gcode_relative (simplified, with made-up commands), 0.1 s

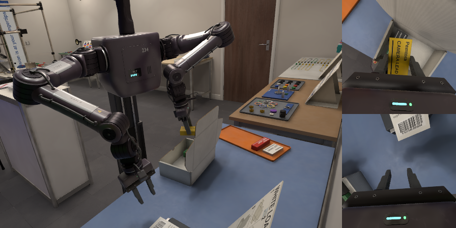R 492 -248 115, 10 20 -97, -4 -98 -21, 40. L 319 121 181, 18 16 -97, 65 -76 0, 51. Base. Camera 1066 -546 675, -74 56 -38, 62 78 -7

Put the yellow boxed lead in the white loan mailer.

T2 G91 G1 X13.9 Y-22.5 Z-6.1 A-0.1 B0.0 C-4.5 S40.5
